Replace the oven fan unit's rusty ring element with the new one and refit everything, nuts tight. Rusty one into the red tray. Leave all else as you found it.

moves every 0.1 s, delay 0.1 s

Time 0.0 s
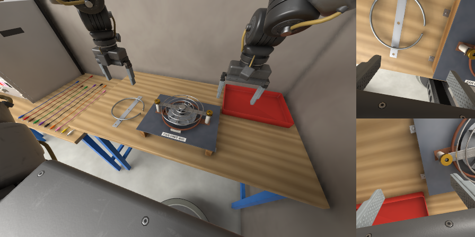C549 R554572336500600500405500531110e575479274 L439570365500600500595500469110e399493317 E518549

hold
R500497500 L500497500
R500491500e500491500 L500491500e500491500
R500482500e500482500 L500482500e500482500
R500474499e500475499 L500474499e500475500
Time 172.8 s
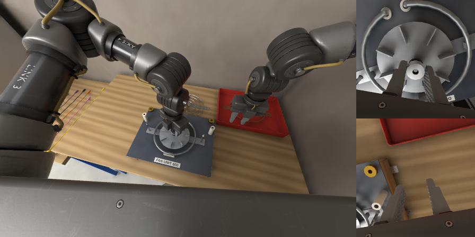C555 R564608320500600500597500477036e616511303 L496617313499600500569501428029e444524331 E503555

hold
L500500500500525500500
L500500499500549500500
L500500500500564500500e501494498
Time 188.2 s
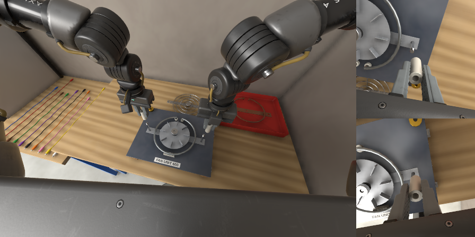C555 R529599307500600500597500477019e585501312 L465600322500600501403500523019e408506319 E503555

R495511495 L504511493499500500500
R498509500 L501509499e504503503
R500505501 L500505500
hold
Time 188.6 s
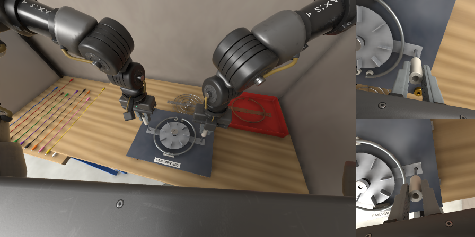C555 R527603305500600500597500477019e580503314 L466604320500600500403500523019e410508321 E503555

L500500499
hold
hold
R500508500 L500508500
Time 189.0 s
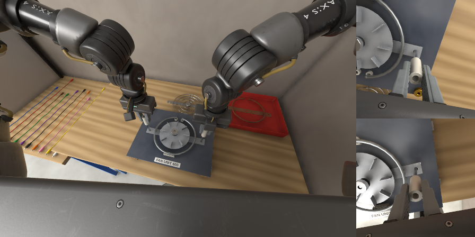C555 R527603305500600500597500477019e580503314 L466604320500600500403500523019e411507321 E503555

R500517500 L500517500
R500524499 L500524500
R500526500 L500526500
R500532501 L500532500
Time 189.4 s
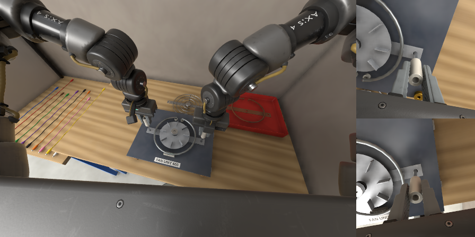C555 R527609306500600501597500477020e579507317 L466609320500600500403500523020e412511324 E503555

R500527501 L500528501
R500517500 L500518500
R500510499e496507503 L500511500
R500505499e497501501
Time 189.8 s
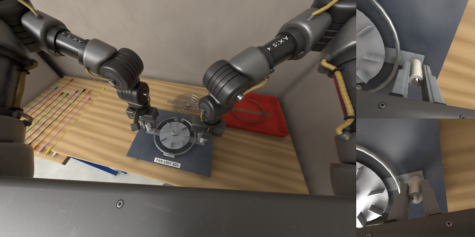C555 R527618305500600500597500477019e576516321 L466619320500600500403500523019e413519327 E503555

R500502500500500500517 L500502500500500500517
hold
hold
hold
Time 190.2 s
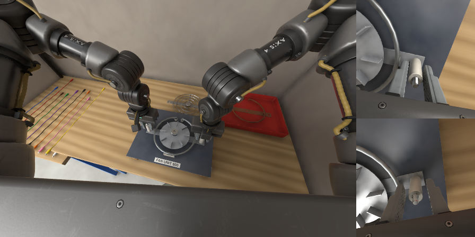C555 R527619305500600500597500477036e576516321 L466620320500600500403500523032e413521327 E503555

hold
hold
R500490500 L500490500
R500478500 L500479500
R500466502 L499465501500498500500e495469486
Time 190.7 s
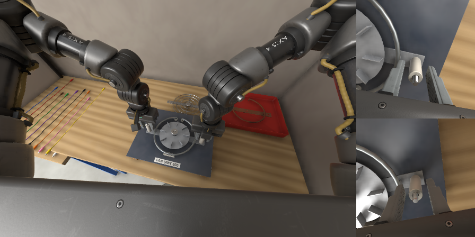C555 R527617305500600500597500477036e576515320 L466618319500600500403500523036e413520327 E503555

R499463505500500500508 L497459503500494500504e491465482
R497473517 L492465512500483500500e486473483
R495490529 L485479523500471500500e481491489
R493508543 L477494535500457500500e478504494
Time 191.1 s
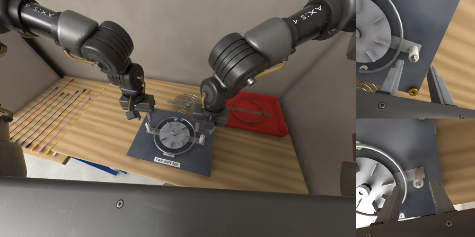C555 R526605310500600500597500477044e579505316 L464604323500600500400500509040e409508322 E503555

R492518551 L473503542499449500500e479511497
R492523553 L471508544499445500500e481514499
R492523552 L472508543500445500500e484515500
R492523552 L473507541501446501500e488514501
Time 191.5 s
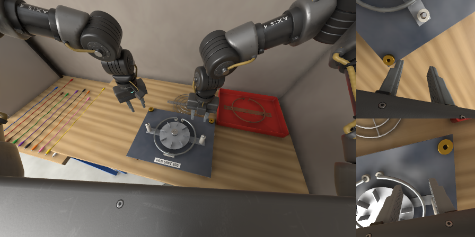C555 R524612328500600499597500477044e578512318 L454605338501600499418500443040e401511319 E503555

R492523553 L474506539501448501500e491514502
R492524553 L479505532500458500500e494511502
R491524554 L484504524500470500500e496507501
R491524553 L492503512501485500500
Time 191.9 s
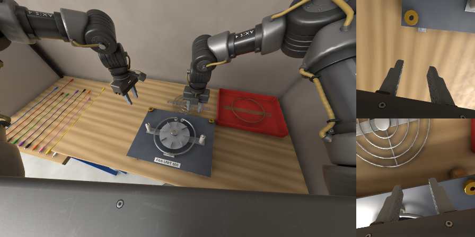C555 R520621349500600499597500477044e570521323 L444608353500600499468499405040e397517320 E503555

R492523553
R492522551
R492521547e459540502
R494521534e468540501
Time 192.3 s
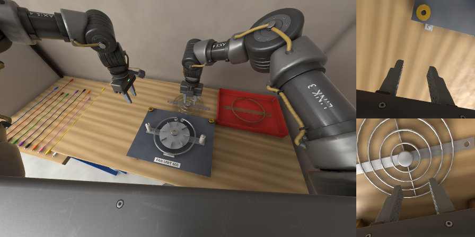C555 R517629370500600499597500477044e556532326 L443608355500600500477500403040e396518320 E503555

R496520520
R498513508
hold
hold
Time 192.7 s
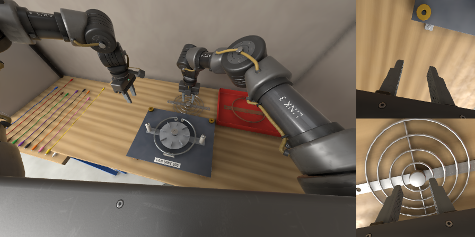C555 R516635377500600499597500477044e546544325 L443608354500600500476500403040e397518320 E503555

L500499500
hold
R501505500
R502513500
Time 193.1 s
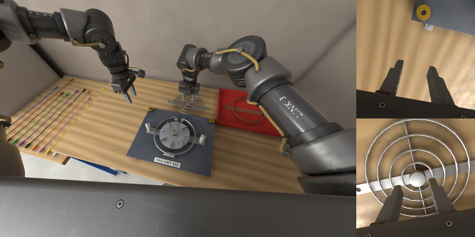C555 R516636377500600500597500477044e546544325 L443608355500600500476500403040e397517320 E503555

R503518500
R502518500e499518499
R501512500e500514499
Re500508499
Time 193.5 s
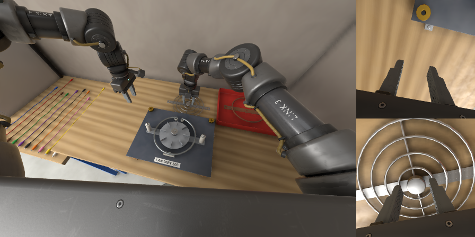C555 R517642377500600500597500477044e546550325 L443607355500600500476500403040e396517320 E503555

R501500500501501500476
hold
R500500499500500500500
hold
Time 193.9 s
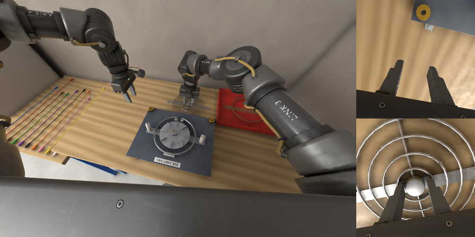C555 R517642377500600500597500476031e546550326 L443607355500600500476500403040e396517320 E503555

hold
R500500500
hold
hold
R500489500
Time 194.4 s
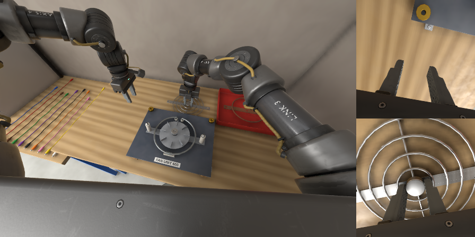C555 R517642377500600500597500476030e546550325 L443607355500600500476500403040e397517320 E503555

R500477500
R500460501
R500449499
R500441499
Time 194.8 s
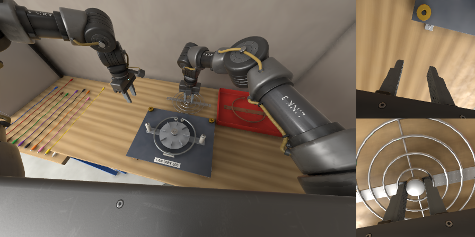C555 R517632377500600500597500476030e547545325 L443607355500600500476500403040e396517320 E503555

R500441498
R498450491
R494460481
R489475466e522470496
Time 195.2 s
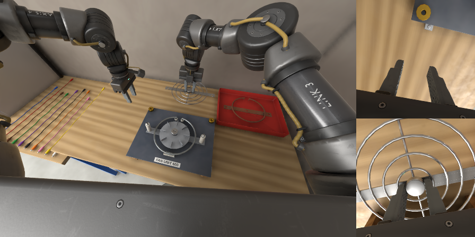C555 R516611375500600500597500476030e550530324 L443607355500600500476500403040e397517320 E503555

R486487454e524476497
R484495445e523483498
R483498443e516485496
R482498443e508484495
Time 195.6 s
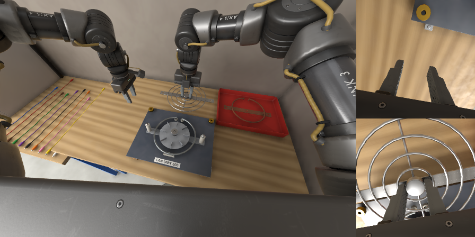C555 R510607357500600501597500476030e558521323 L443608355500600500476500403040e396518320 E503555

R482499443e502488496
R482498443e498492497
R482499443e494496498
R482499444e489497498
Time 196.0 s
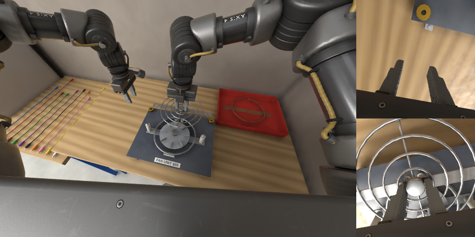C555 R504606335500600501597500476030e560516321 L443608355500600500476500403040e397517320 E503555

R483499447e486498498
R486499455e486498498
R490500467
R494503482
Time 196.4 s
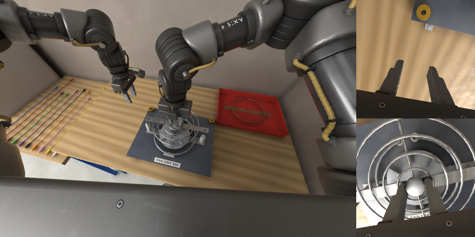C555 R498606316500600501597500477030e555515320 L443608355500600500476500403040e397518320 E503555

R497506492
R499505498
R500502500
hold
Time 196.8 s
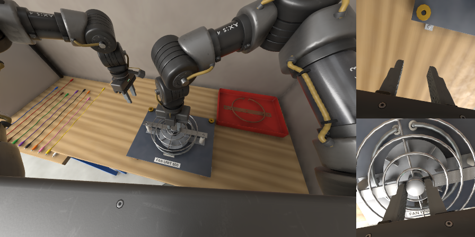C555 R496608312500600500597500476030e553516320 L443608355500600500476500403040e396518320 E503555

hold
hold
R500503500
R500506500
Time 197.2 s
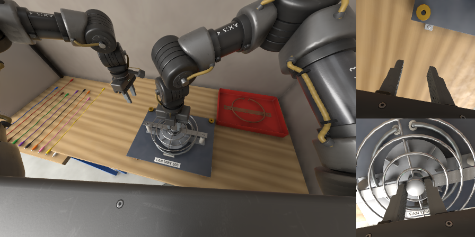C555 R496608312500600500597500476030e553516321 L443608355500600500476500403040e397518320 E503555

R500507500
R500505500
hold
R501501499500500500514
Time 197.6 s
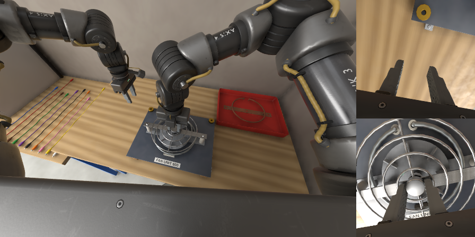C555 R496610313500600500597500476030e552518321 L443608355500600500476500403040e397518320 E503555

hold
hold
R500500500
hold
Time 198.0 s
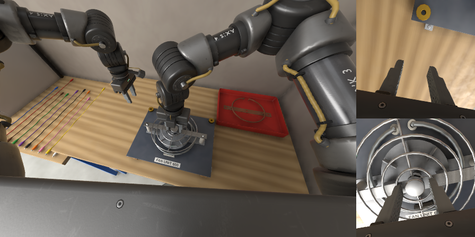C555 R497611312500600500597500476044e552518321 L443608355500600500476500403040e396518320 E503555

hold
R502491501500498500500 L507503499
R507484503500494500496 L515507497
R518484508500483500500 L526512495
R530491512500471500500 L533515494
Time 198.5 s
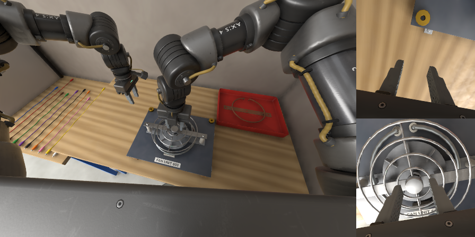C555 R498607313500600500598500482044e554516321 L446610354500600500476500403040e399518321 E503555

R542499518500461500500 L537517493
R548504521500454500500e546495498 L536517493
R551507522500450500500e548497497 L529514495
R550507522500449500500e547499495 L520510497
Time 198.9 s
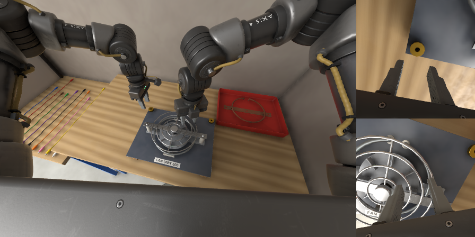C555 R514606320500600500594500535040e568513320 L460616351500600500476500403040e408522326 E503555

R550507521500450500500e545501494 L510504498
R550508521500450500500e543502492 L504502498
R545511519500455500500
R537516516500463500500
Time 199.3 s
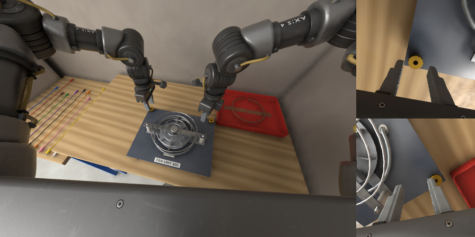C555 R534610329499600500551501586040e587513318 L464618351500600500476500403040e412524328 E503555

R524520510500476499500
R511520505500487499500
R503514501
hold
